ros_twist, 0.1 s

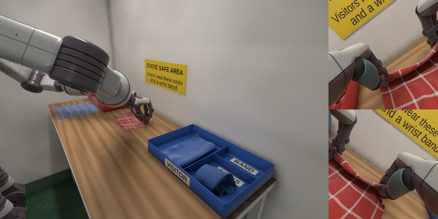R 765 -106 46, 30 3 -95, 95 10 30, 0, tips 21 48 154, 29 63 155, 4 58 153. L 777 77 49, 30 -4 -95, -94 12 -31, 0, tips 21 -46 154, 32 -62 155, 7 -60 153. Base. Camera 262 -967 477, 56 75 -36, 80 -59 1

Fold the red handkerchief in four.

right_twist: {linear: {x: 0.008, y: -0.001, z: -0.001}, angular: {x: -0.01, y: 0.16, z: 0.00}}
right_gripper: {position: 0.000}
right_thumb: {thumb_x: 0.000, thumb_y: 0.000, thumb_z: 0.000}
right_index: {index_x: 0.000, index_y: 0.000, index_z: 0.000}
right_middle: {middle_x: 0.000, middle_y: 0.000, middle_z: 0.000}
left_twist: {linear: {x: 0.004, y: 0.002, z: -0.006}, angular: {x: 0.02, y: 0.14, z: 0.00}}
left_gripper: {position: 0.000}
left_thumb: {thumb_x: 0.000, thumb_y: 0.000, thumb_z: 0.000}
left_index: {index_x: 0.000, index_y: 0.000, index_z: 0.000}
left_middle: {middle_x: 0.000, middle_y: 0.000, middle_z: 0.000}
cmd_vel: {linear: {x: 0.000, y: 0.000}, angular: {z: 0.00}}
